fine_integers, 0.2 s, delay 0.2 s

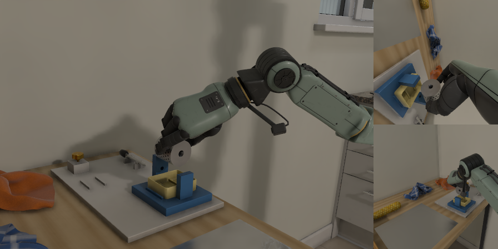R 603 -184 131, 16 -70 -70, 98 21 1, 32, tips 20 19 149, 19 87 150, 8 54 75, -14 51 68. Camera 941 472 378, -47 -84 -26, -88 48 5
60337,-18358,13093,15355,18945,-6413,3246,1981,1907,14869,1930,8707,15002,812,5420,7547,-1356,5144,6774

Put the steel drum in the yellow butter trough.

60225,-18278,12462,15383,18998,-6414,1741,2057,3926,14551,2187,6775,14603,814,5338,7611,-1351,5060,6829
